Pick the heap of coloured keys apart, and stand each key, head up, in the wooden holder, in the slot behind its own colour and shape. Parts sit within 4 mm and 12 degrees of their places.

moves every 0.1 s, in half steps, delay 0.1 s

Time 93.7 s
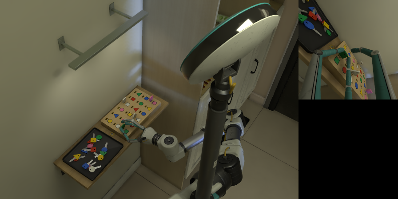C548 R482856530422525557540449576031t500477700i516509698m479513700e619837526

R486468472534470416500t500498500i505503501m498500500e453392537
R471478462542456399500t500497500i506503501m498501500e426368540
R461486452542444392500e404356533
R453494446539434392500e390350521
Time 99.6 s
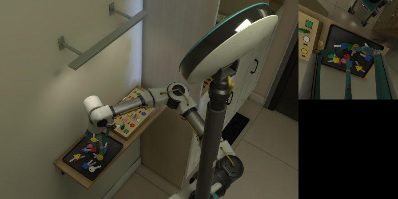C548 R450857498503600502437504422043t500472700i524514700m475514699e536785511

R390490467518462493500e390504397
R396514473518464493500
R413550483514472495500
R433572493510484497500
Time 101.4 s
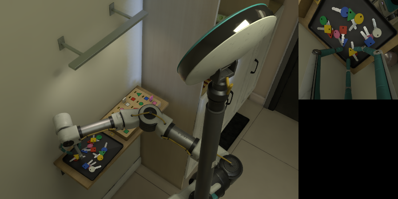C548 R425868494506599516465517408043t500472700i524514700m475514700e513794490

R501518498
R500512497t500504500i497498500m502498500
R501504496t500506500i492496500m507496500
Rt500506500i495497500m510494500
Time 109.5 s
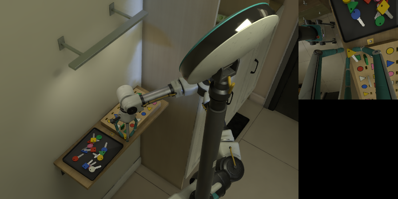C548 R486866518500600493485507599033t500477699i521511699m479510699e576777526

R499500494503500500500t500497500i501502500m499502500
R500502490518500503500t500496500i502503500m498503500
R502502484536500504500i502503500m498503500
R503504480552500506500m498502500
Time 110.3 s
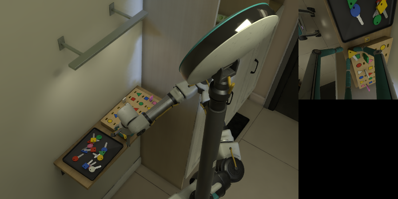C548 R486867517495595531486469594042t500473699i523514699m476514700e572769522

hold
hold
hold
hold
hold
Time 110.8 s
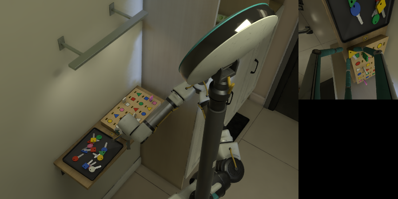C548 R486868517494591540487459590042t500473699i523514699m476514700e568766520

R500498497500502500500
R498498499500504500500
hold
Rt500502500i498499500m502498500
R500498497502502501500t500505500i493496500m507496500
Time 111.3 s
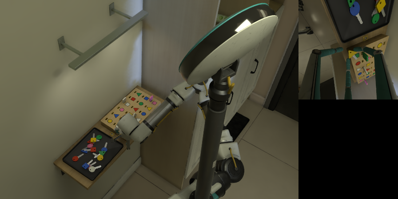C548 R486868517495591540488460591041t500473699i523514699m476514700e568766520

Ri496497500m504497500
Rt500505500i501500500m501500500
R500500497500500500500t500504500
Rt500501500i496498499m504498499
hold
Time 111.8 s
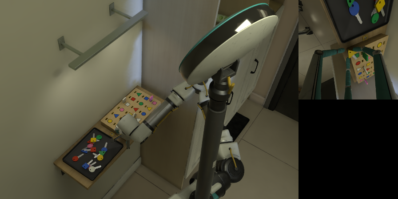C548 R486868517495591541489459591034t500480699i522512700m479512700e568766520

Rt500500499i495498499m505498499
hold
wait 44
R500494497
R501484498500498500500
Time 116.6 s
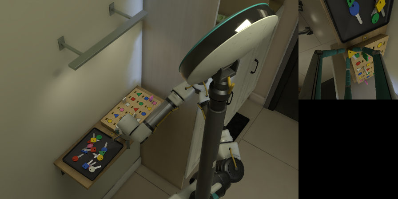C548 R486868517495591540489459591031t500481698i521511699m479511700e568767520

R505460506504484495500
R510438517507464490500m504499499
R515434526517432480500e558472498
R521442533523404472500e572476500
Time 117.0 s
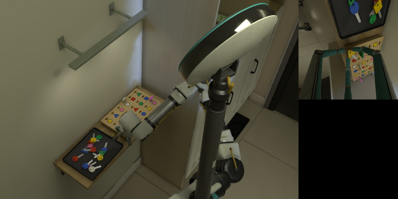C548 R487860520492590543470457585031t500481698i521511699m479510700e574763519

R525454541532386464500e581484505
R527460547537382460500e585492505
R530466554542382456500e588500508
R531470560547382453500e596528518
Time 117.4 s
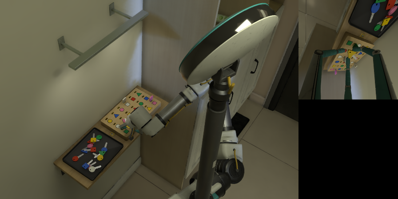C548 R490853527481585549423456545031t500481698i521511699m479510700e584761520

R533476564549384449500e602554527
R535480568553388447500e607582534
R536484569559392447500e608598532
R538486570565394446500e611598522
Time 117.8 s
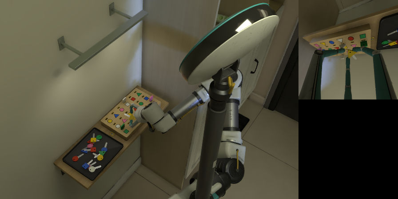C548 R495848541467576556407484466031t500481698i521511699m479510700e605772525

R538490570569398444500e606594511
R535494570571402440500e602590503
R533498566575406438500e592590496
R533502564579408436500e593584489
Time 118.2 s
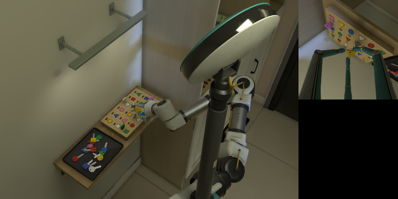C548 R500847552457566561438527426031t500481698i521511699m479510700e618783526

R531504560583412437500e587582482
R529508556586416437500e581576478
R526514549587420435500e573568474
R524516542591424433500e565562473
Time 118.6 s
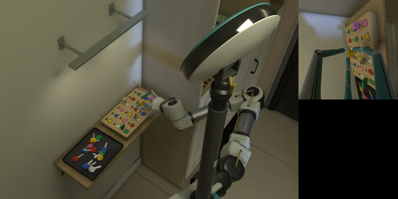C548 R505847563446554565495575434031t500481698i521511699m479510700e632796524

R520518534594430433500e559556474
R517522527592436436500e548552475
R511528518570454452500
R506528509546472472500
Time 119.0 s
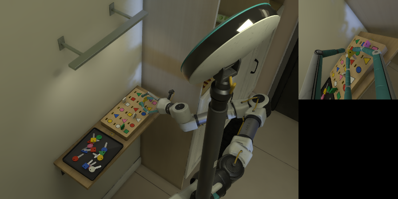C548 R507850569438541567545588487031t500481698i521511699m479510700e641806520

R502520501522486487500
R500512497
R500504497
hold
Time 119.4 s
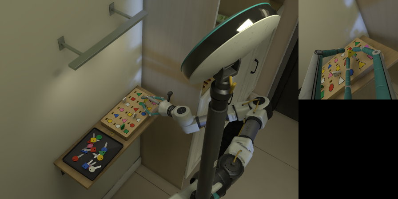C548 R508854570436538567553584504031t500481698i521511699m479510700e643809519

hold
R500498497
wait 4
R501498496502498497500i495498499
R501500496503498492500m505499499
R501508496
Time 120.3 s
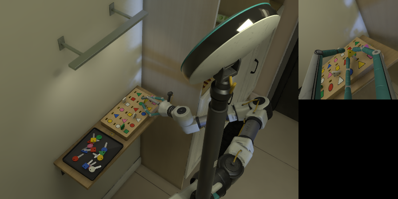C548 R508854570436538567554584504031t500481698i521511699m479510700e643809519

R500516497
R500518497
R500512497
R499508494500500497500
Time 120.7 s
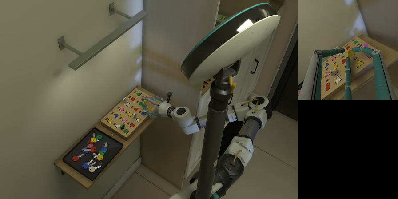C548 R508857570436539567556583505031t500481698i521510699m479510700e642809519

R498508496496502495500
R497508498492506487500
R493504500487512481500e470488518
R490502500482514474500
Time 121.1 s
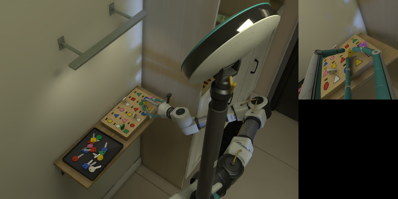C548 R508859570438542566558581503031t500481698i521510699m480510700e641809520

R491502498481516471500
R491502498482514474500
R495500496485512479500
hold
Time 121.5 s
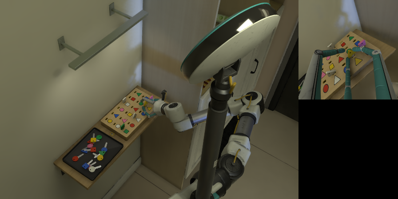C548 R508861571451557566569571490031t500481698i521510699m480510700e632804524

R500498497496504492500
Rm505499499
hold
hold
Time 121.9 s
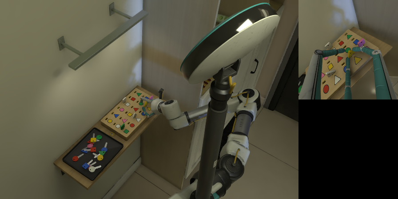C548 R508862571457563565573566485030t500481698i521510699m480510700e629802526

hold
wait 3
R498494496t500499500i496500499m503500499
R499490494t500495501i500502500m500502500
R496484492t500492501i503504500m497504500
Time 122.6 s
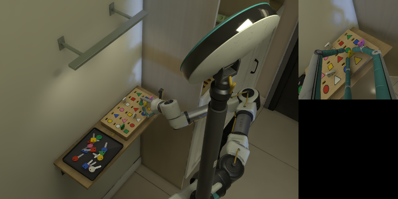C548 R508861571457563565573566485031t500480698i521510699m479510700e629802526

R492468484t500493501i504504500m497504500
R482452474m497503500
R464440451495496489500m498501500
R446438428491494478500t500499500
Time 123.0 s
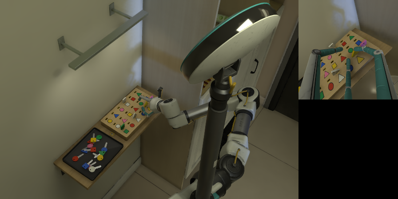C548 R506856568457563565573566485044t500472700i525514699m476515700e628800526

R430452409485490469500
R421468398483490465500e379418513
R419484394482488467500e376426506
R419492394482488470500e371434497
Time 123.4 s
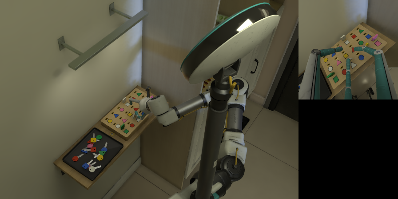C548 R495850553465574557584552484045t500472700i525515699m475515700e612788529

R419502394483488473500e373446491
R421508395485490474500
R421512395483490475500
R422516396483488475500
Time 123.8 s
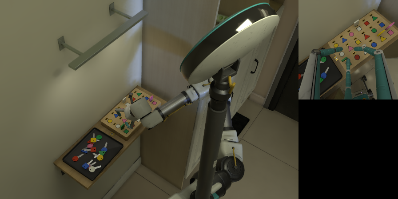C548 R482851535475584547592536486045t500472700i525515699m475515700e589778528

R421522398482488474500
R421526398482488474500e378494467
R420530399479486475500e380504464
R422534400476486472500e381514460
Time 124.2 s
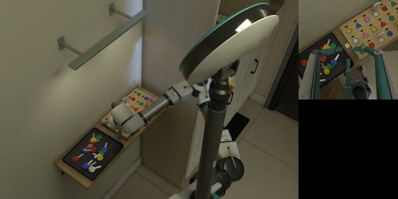C548 R469856517485592537597520489045t500472700i525515699m475515700e567775523

R426540408471482469500e385532460
R433544419466482468500e391542460
R454540444473486475500
R477528471483492485500
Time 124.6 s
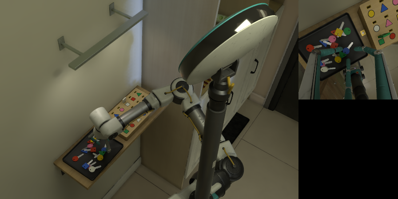C548 R458863502500598520600501497045t500472700i525515699m475515700e547778516

R494516488494496495500
R500508497
hold
hold
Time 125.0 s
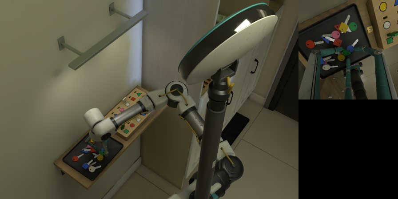C548 R456867499503599515600497500045t500472700i525515699m475515700e541782514

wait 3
R500506497
R501516498
R500524500
R500526500
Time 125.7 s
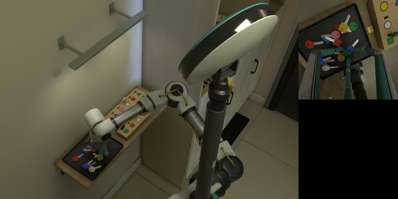C548 R456868499503599515600497500045t500472700i525515699m475515700e541783514

R500520500
R500514497t500503500i498498500m503498500
Rt500508500i493496500m508495500
R499502494t500503500i499499500m501499500
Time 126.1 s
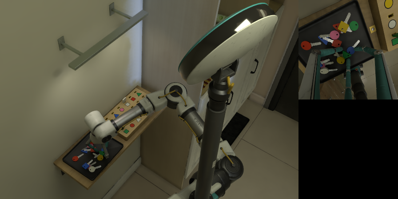C548 R456872500503599515600497500043t500472700i525514699m476514700e541785515

Rt500501499i498499499m502499499
Rm501498499
Rt500503500i497499500m502497500
R500498497t500503500i498499500
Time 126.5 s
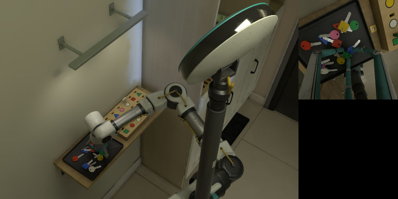C548 R456872499503599515600497500036t500476699i521512699m480513699e541785515

R500494497
R501490498m501497500
R508482503
R517476507
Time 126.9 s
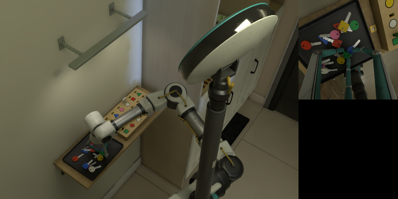C548 R456872499503599515600497500034t500476699i519511699m479513700e541785515

R525470511
R528468513e527480510
R523470509
R514476505
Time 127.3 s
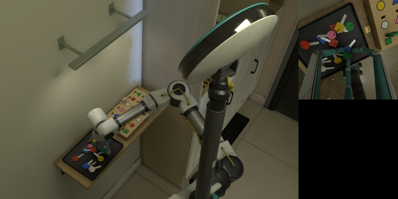C548 R459868502503599515600497500034t500476699i519511699m479512700e545782516

R504482501
hold
hold
hold
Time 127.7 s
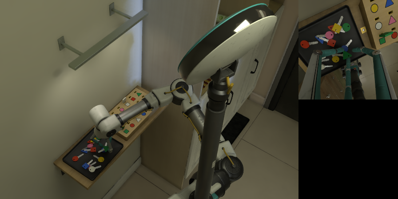C548 R461865502503599515600497500034t500476699i519511699m479512700e547780517

hold
R504486508502504501500
R509474519502514504500
R515464531509548519500
R522460538512584534500e561468518
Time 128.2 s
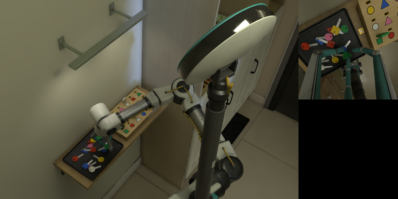C548 R462862505502599516600499495034t500476699i519511699m479512700e548780517

R527460547513610549500e578466522
R530460557510620557500e590474526
R535462568504624562500e599488531
R536462576499624566500e602498530
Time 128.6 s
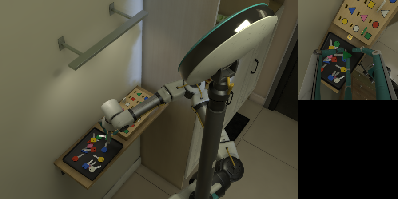C548 R465856514488596526575526439034t500476699i519511699m479512700e560774521

R540464581491622570500
R540464584488618573500
R543466591483616577500
R542468595478612581500
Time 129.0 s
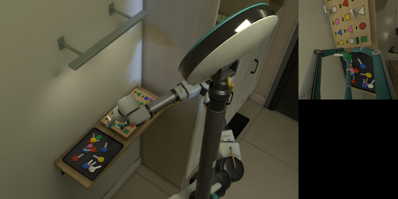C548 R472849532469587538494538408034t500476699i519511699m479512700e582777527

R544470599471608583500e615560522
R544474602466604587500
R545476605461600590500
R545480605459596594500
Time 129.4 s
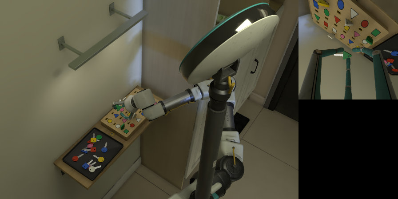C548 R477844547456578546435508424034t500476699i519511699m479512700e597785530

R545484605453592595500
R542488602448586598500t500501500m503498499e599588491
R541492600444580600500e591582485
R538496597442574603500e584580480
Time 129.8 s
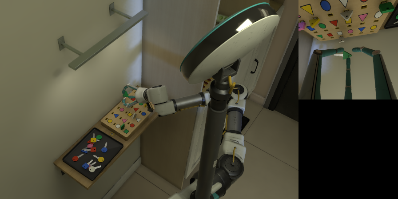C548 R484841566443563553418449473034t500476700i519511699m479513700e614800530

R536502593439570604500e579580476
R535508588435564606500e565580476
R530516581431556608500e556582474
R526524576430548605500
